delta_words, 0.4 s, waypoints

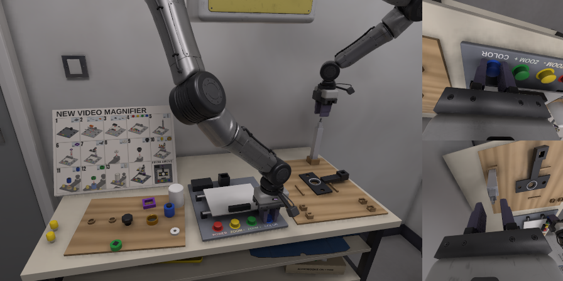R 474 332 1051, 0 100 0, 17 0 -99, 30. L 188 556 656, 0 100 0, -97 0 -23, 24. Base. Camera 584, 0 41 91, 100 -1 0

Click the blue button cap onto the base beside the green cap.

R right 1 up 1 L left 1 down 3 near 1 tipaway 0 close 10 B500500500
